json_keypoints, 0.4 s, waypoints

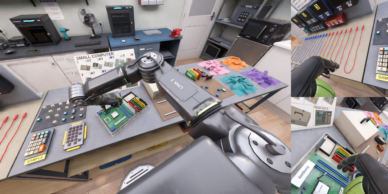R 484 -24 103, 0 1 -100, 29 -96 -1, 75, tips 15 3 125, 24 92 125, 6 94 126, -10 40 66, -21 39 60. L 349 471 219, 0 0 -100, -82 -57 1, 96, tips 15 12 123, 21 -106 124, 4 -106 125, -13 -107 122, -28 -104 102. Base. Head -28 48. Camera 93 -34 571, 59 -32 -74, -47 -88 0
{"right": {"points": [483.7, -25.2, 222.5, 470.4, 21.6, 103.1, 497.7, -68.9, 102.0], "thumb": [15.3, 3.1, 124.6], "index": [23.8, 91.7, 125.3], "middle": [6.4, 93.6, 125.5], "ring": [-10.0, 40.1, 66.1], "little": [-21.5, 38.8, 59.6]}, "left": {"points": [349.7, 471.1, 338.9, 301.5, 437.8, 219.2, 397.0, 503.6, 218.6], "thumb": [15.1, 12.0, 123.1], "index": [21.1, -105.7, 124.2], "middle": [4.0, -106.2, 125.3], "ring": [-12.5, -106.9, 121.5], "little": [-28.1, -104.4, 102.2]}, "base": [0.0, 0.0, 0.000], "head": [-0.490, 0.837]}

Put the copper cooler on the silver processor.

{"right": {"points": [465.5, -100.9, 258.3, 455.7, -61.6, 138.8, 474.2, -137.8, 137.9], "thumb": [15.2, 11.3, 124.7], "index": [23.5, 87.2, 125.5], "middle": [6.5, 88.0, 125.2], "ring": [-10.0, 40.1, 65.1], "little": [-21.4, 38.8, 59.1]}, "left": {"points": [349.4, 470.6, 339.3, 301.1, 437.2, 219.7, 396.6, 503.0, 219.0]}, "base": [0.1, 0.2, 0.000]}
